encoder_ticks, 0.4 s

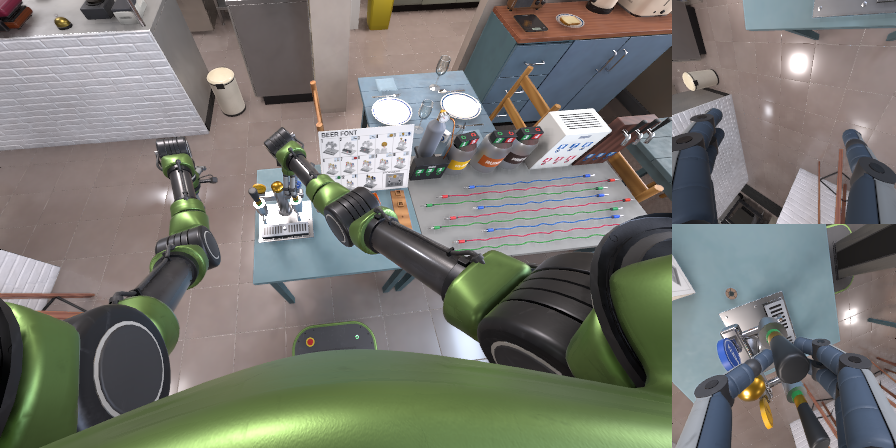R joints -30 48 37 -17 -67 -133, 649 100 1043, -26 7 -96, -94 20 27, 21, tips 0 -19 145, 12 19 147, -12 19 146. L joints 18 36 57 -13 -103 -16, 689 443 1044, 45 16 -88, -89 4 -45, 126, tips 0 75 145, 12 -74 147, -12 -74 147. Torso joints 831. Base. Head -6 63. Camera 100 -4 1816, 45 -5 -89, -10 -99 0
1709,2591,2468,1853,1291,532,21,0,-19,145,12,19,147,-12,19,146,2249,2458,2701,1904,874,1864,126,0,75,145,12,-74,147,-12,-74,147,831,0,0,2048,1982,2765

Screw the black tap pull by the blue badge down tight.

1706,2611,2432,1781,1044,1192,6,0,-2,138,12,6,142,-12,6,142,2250,2457,2703,1904,874,1863,126,0,75,145,12,-74,147,-12,-74,147,831,0,0,2048,1980,2765
